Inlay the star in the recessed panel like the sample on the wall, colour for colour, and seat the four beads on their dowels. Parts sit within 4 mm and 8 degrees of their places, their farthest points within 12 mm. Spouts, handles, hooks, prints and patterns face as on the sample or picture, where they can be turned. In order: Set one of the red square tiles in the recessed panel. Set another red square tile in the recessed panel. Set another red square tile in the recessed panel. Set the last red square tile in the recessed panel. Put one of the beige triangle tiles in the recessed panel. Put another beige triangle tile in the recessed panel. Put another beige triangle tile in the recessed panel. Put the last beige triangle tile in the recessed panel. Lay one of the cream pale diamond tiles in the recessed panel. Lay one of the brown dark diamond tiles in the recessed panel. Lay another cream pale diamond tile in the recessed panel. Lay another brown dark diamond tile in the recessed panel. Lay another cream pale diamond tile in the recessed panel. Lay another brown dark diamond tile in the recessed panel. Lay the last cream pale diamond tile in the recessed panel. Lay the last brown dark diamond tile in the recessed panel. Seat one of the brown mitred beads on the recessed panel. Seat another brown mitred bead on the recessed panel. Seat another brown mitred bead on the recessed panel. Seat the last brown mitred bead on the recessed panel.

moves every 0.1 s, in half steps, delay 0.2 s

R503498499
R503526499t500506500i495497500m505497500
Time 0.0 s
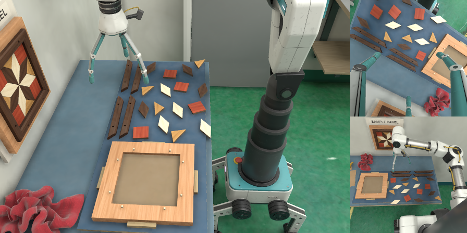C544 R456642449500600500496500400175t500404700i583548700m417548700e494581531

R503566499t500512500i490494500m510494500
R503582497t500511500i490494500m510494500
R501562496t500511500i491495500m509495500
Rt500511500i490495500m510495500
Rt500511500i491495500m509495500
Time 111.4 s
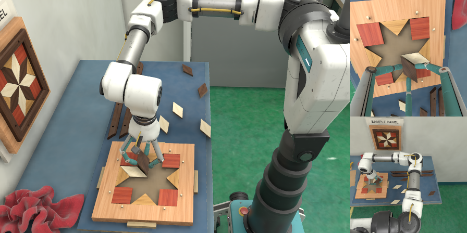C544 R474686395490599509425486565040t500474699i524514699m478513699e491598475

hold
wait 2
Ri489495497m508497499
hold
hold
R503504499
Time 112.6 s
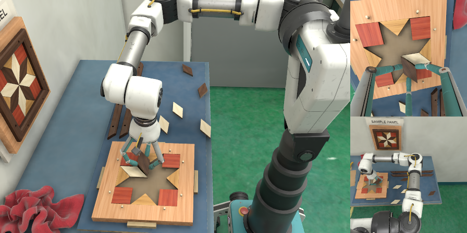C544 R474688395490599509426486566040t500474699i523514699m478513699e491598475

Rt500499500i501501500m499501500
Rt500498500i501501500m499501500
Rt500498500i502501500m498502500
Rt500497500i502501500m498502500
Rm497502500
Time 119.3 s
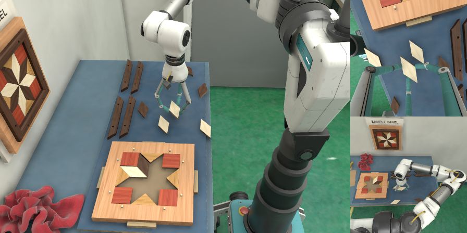C544 R496684446498600503437497578040t500473699i523514700m478513699e523597527

R465496347507546505500
R466498348507546505500
R466500350507546505500
R465504352507548505500t500505499i491493497
R465506356507546505500
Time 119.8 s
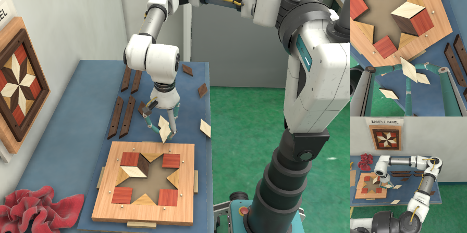C544 R489683419498600508462491592040t500473699i523514700m478513699e502597503

R473512380505542504500e459510373
R481516409506534502500
R490514447
hold
R498502493499504502500
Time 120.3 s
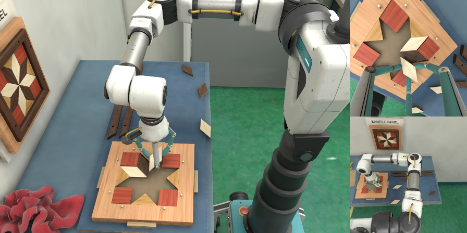C544 R483686394499599514492486599040t500473699i524513700m479513699e490599471

hold
hold
hold
R503502497500504500500
R503508499500506500500i489494496m506497498
R503514499500506500500
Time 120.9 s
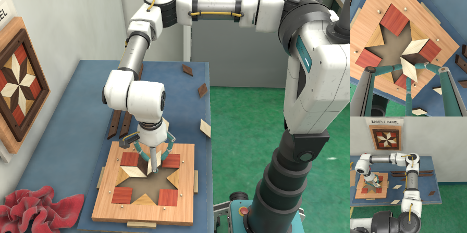C544 R482686393499599514494486599040t500473699i524513700m479513699e490600470

R503516499t500504500i492496498m505498499
R503512499t500501500i498498500m502500500
Rt500500499i501500501m500501500
Rt500499499i501500500m499501500
Rt500498500i502501500
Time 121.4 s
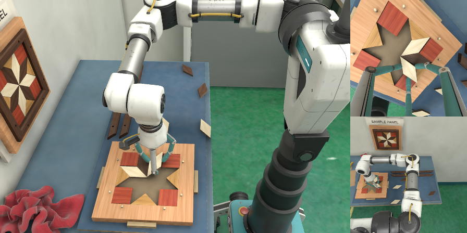C544 R483689393500599514497486599041t500473699i524514699m478513699e490601470

Rt500497501m498501500
Rt500498500i502501500m498501500
Rt500499500m497502500
hold
R502498505t500499501m498501500
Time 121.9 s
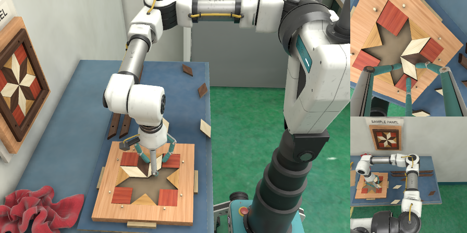C544 R483689393500599514497486599048t500469699i527515700m474515699e490601470

R502498511
R502498511
hold
hold
hold
R501496496
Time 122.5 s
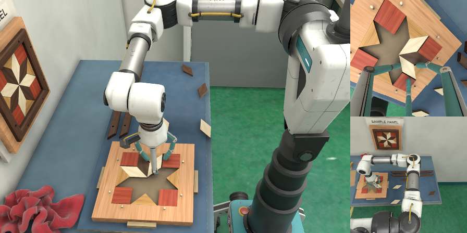C544 R483689395499599514497486599050t500468700i527515700m473516699e490601472

R502492494
R502476494
R503460497t500499500i501501500m498501500
R510460512
R519472535498498499500t500499500
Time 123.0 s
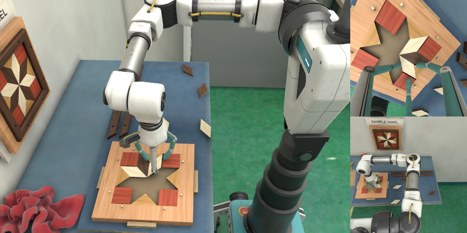C544 R483686395499599514496486599051t500468700i528516700m472516699e490600472

R533486571496494499500t500499500
R547494602496492500500
R558496623496490500500
R563498631496490500500
R564498634496492499500
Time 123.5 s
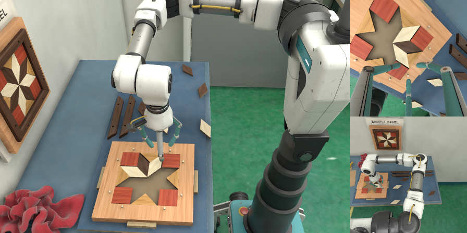C544 R489683409499599511493488599053t500467700i528516700m471517699e495598488

R563498636496492499500e591494647
R563498636496492499500e607492646
R564496634496490499500
R564498634496490499500
R564498634497490497500
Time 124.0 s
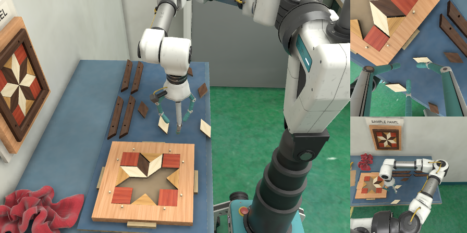C544 R501683436498600507487492599053t500467700i528516700m471517699e513596517

R563498636497492497500
R564498634494492498500
R562498633496492499500
R564500634496490499500
R562508633496490499500
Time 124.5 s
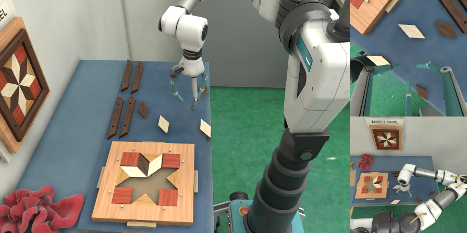C544 R513683464499600503480496598053t500467700i528516700m471517699e548597542

R560516628496490499500
R551528607496492499500
R538534579
R523528545499496497500
hold
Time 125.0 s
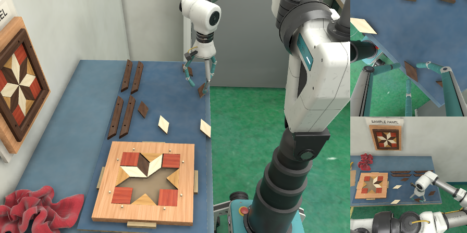C544 R524687488499600500474500597053t500467700i528516700m471517699e586599549

hold
R500500500502500501500
hold
R501498498
hold
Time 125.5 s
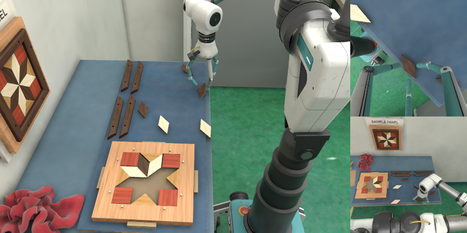C544 R525689490500600500473500596053t500467700i528516700m471517699e589599549

R501506496
R498522493
R499530491
R498528493
hold
hold
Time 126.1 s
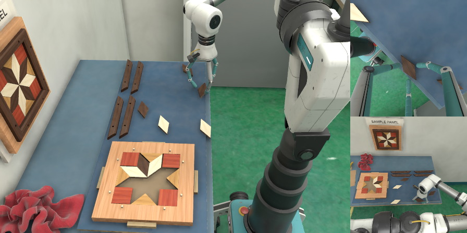C544 R525692490500600500474500596053t500467700i528516700m471517699e587599549

R503500497
R503500497t500503500i497498500m502499500
Rt500509500i492495500m507496500
Rt500511500i490494500m510494500
Rt500505499i494497499m506497499
Rt500506497i490494496m509495497
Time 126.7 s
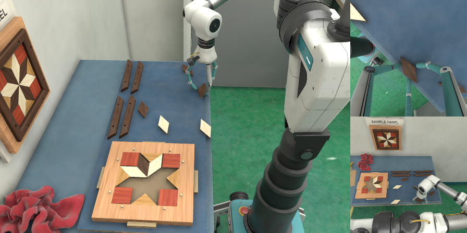C544 R525694490500600500473500596046t500471700i526515700m474515699e586599549

Ri489494496
Rm508496498
Rt500505499i490495498m508497498
Rm508498498
hold
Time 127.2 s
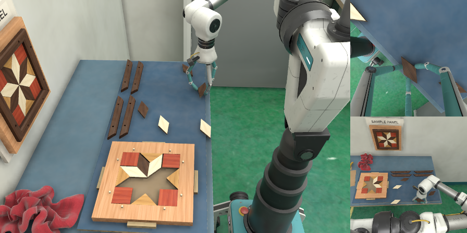C544 R525694490500600500473500596039t500475698i524513699m477513699e586599549

hold
R501482498
R500464496
R496448481500506500500i489494497
R489444462502514501500
R476450429502522501500
R464460398504528500500e360494491
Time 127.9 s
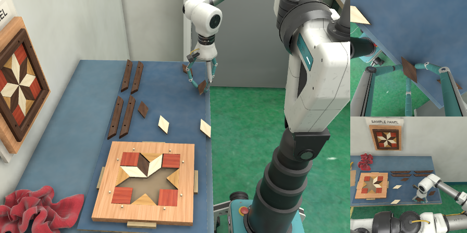C544 R524688488500600500476500597039t500475698i524513699m477513699e585599549

R458474377504532500500e320488473
R455484367506534500500m509498498e304488459
R456492365506536500500e305490440
R456496365504536500500e316496423
R456498363504536501500e325498405
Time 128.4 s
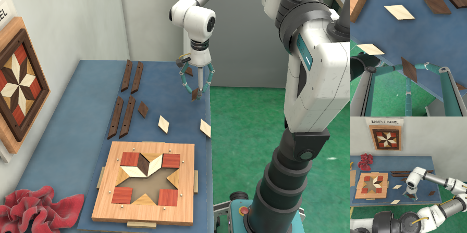C544 R516683466500600504497496600039t500475698i524513699m478513699e550597543

R454498362504536501500e339500395
R454498362504536501500
R454498364503536499500
R456498365503534499500
R456498365503534499500
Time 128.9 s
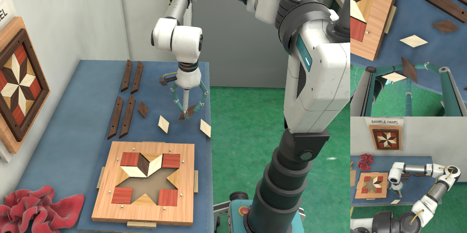C544 R507683439502600507522493597039t500475698i524513699m478513699e516597520

R454498364504534500500e410506367
R454498364504534500500t500504500
R454498364504534500500
R454500364503534499500
R455504367503536499500
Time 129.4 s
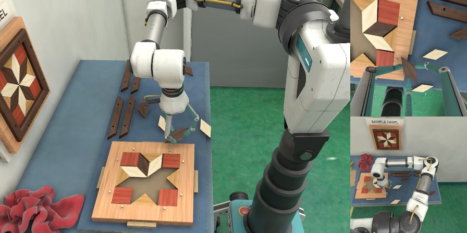C544 R497683412505599510544489589039t500475699i524513699m478513699e497599493

R457508372503534499500
R464514394503530499500
R473516421502524501500
R486512454502516501500
hold
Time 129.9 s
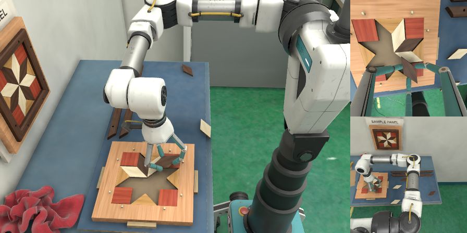C544 R489685389509599511563486577039t500475699i524513699m478513699e489602469

R501502492499504502500
hold
hold
R501498498
R501500498
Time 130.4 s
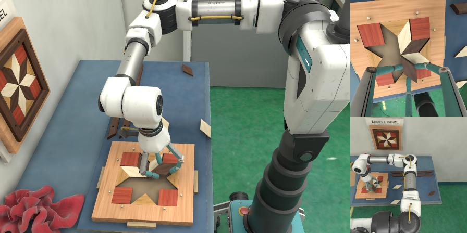C544 R488686386509599510566486574039t500475699i524513699m478513699e489603466

R499504497500498500500
R500510496
R500516496
R501514496500498500500t500502500i494498499m504499499
Rt500501500i500500501m500500501
Rt500499500i501500500m499501500
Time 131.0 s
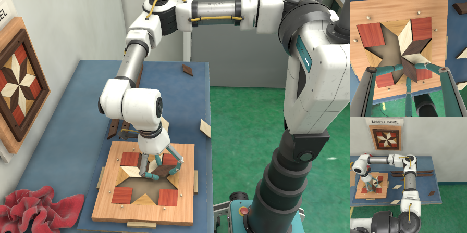C544 R488688386509599510565486575040t500475699i524513699m477513699e489604466

R501500498t500498500i501500500m499501500
Rt500497500i501501499m498501499
Rt500497500i502501500m498501500
Rt500497500i502501500m498501500
Ri501501500m498501500
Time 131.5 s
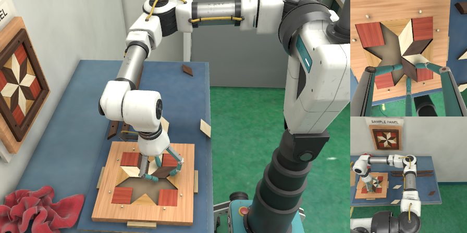C544 R487689386509599510565486575046t500471699i526515700m475515699e489604466

Rt500498500
hold
R508498501
R514498508
R517498511
R513498509
hold
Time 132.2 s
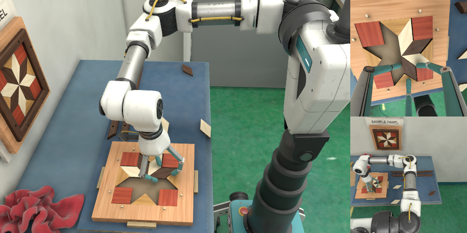C544 R488689386509599510565486575050t500468700i527516700m473516699e489604466

hold
hold
R499496497
R498492495
R498476495
R501460498t500499500i501501500m498501500
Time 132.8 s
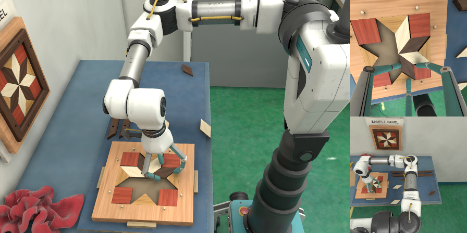C544 R490689388509599510565486575050t500468700i527516700m473516699e489604468

R511462511499496502500
R524474526499490502500t500499500
R541488554497482503500
R556492577495478502500
R568496595494474504500e530488610
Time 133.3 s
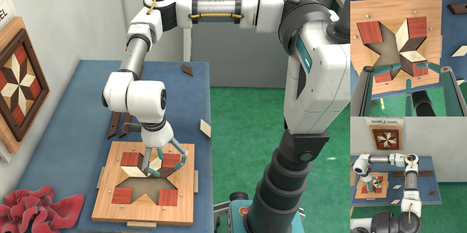C544 R491683390508599510563487577053t500467700i528516700m471517699e490601472

R576496604494474504500
R578498605494472504500
R578498605495474502500
R578500605493474502500
R578502605493474502500
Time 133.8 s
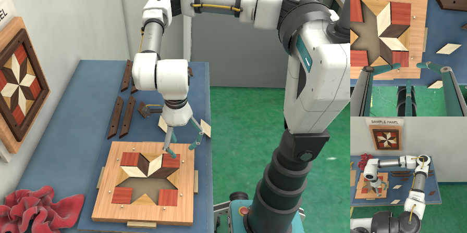C544 R502683407503600507550492586053t500467700i528516700m471517699e495599490

R578508605495472502500
R575516602495472502500e593502619
R563528582495476502500
R547534561496480500500
R528528534
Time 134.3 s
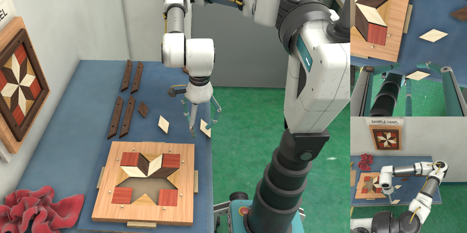C544 R518685430500600502531499595053t500467700i528516700m471517699e514600518

hold
hold
hold
hold
R501514498
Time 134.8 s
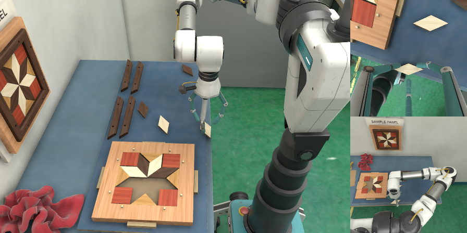C544 R523689436500600500524500597053t500467700i528516700m471517699e519601523

R499528497
R500530496
R501522496
R501510496
hold
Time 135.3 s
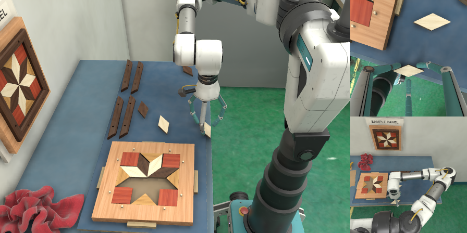C544 R523693436500600500524500597053t500467700i528516700m471517699e518604522

hold
Rt500503500i497498500m502499500
Rt500508500i493496500m507496500
Rt500511500i491495500m510494500
Rt500505500i496497500m504498500
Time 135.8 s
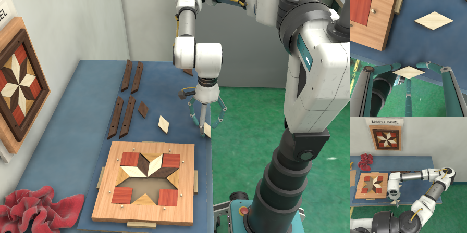C544 R523694436500600500524500597049t500469700i526515700m472516699e518604522

Rt500502499i496498499m503498499
Rt500506498i491495497m508495497
Rt500507498i490495497m510494497
Rm510494497
hold
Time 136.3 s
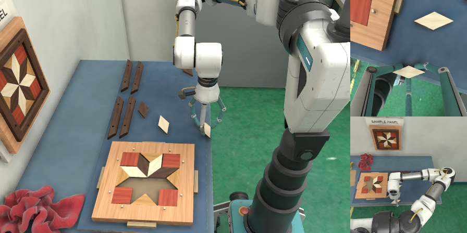C544 R523694436500600500524500597039t500475699i522512699m476514699e518604522

hold
R503482499i491497497
R500464496500498500500
R492450482500490500500
R479446464499482497500
R460452431497470497500t500501499i490499498m512496497e450474451
R442462405496460494500m512497497e433480425
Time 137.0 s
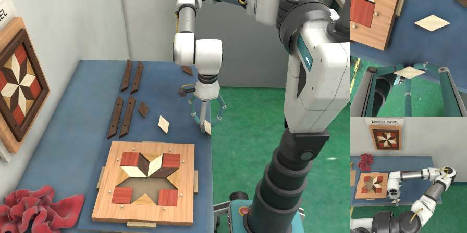C544 R522689435500600500522500598035t500479698i521511698m475512699e517601521

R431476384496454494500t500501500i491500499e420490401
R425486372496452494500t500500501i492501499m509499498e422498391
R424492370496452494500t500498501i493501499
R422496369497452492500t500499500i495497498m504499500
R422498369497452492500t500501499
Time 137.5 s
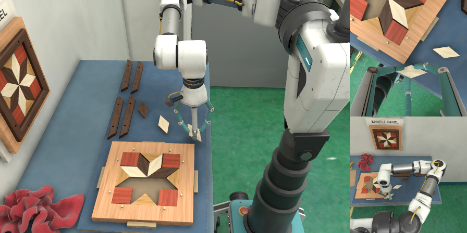C544 R510683415505600498494502600034t500479698i521513699m478511698e501599501

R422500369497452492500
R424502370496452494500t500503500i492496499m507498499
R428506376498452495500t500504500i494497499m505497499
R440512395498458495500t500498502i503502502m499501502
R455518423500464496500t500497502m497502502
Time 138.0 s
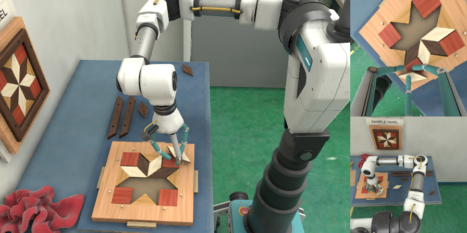C544 R496683392511599499465505593026t500480698i516509698m483510698e492601480

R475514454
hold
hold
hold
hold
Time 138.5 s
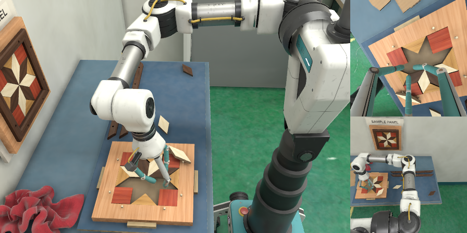C544 R487686377514599502445507583029t500479700i518511700m482510700e489604464

R507482505500492504500t500496500i504502500m496502500
R514466514500482511500t500490500i509505500m491505500
R525458529499470519500t500490500m491505500
R533462543497462525500i505503500
R540476552496458526500m498501500
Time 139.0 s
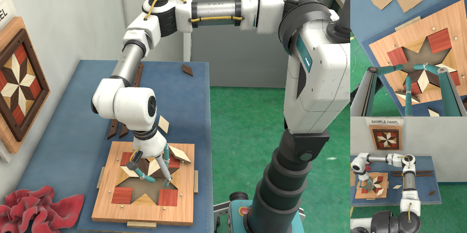C544 R487683378511599502440505580044t500471700i525514700m475514700e489601466

R542484557496456528500
R543492560494456528500
R543496560492456527500
R542500559490456526500
R541502561488456525500
